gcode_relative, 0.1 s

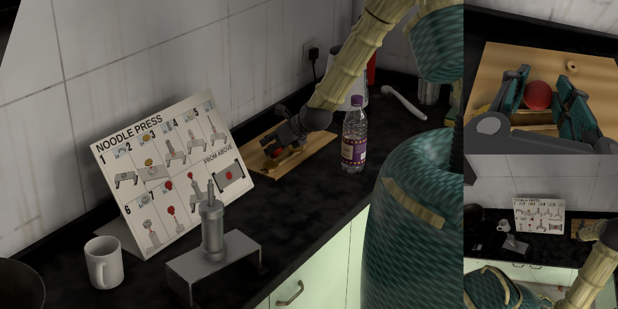R 809 -205 856, 75 1 -66, 2 -100 1, 44. Base. Camera -529 912 1770, 71 -51 -48, -60 -80 -3

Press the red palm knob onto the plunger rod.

G91 G1 X0.0 Y0.0 Z0.0 A0.0 B0.0 C0.0 S34.5
